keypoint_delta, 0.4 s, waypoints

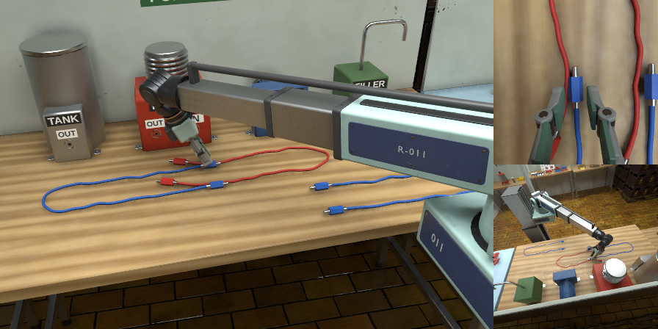R -127 649 1087, 41 90 10, 23 0 -97, 26. Base. Camera 684, -1 53 85, 100 2 0

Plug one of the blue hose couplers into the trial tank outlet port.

R506508483500501501500501501 B500500500
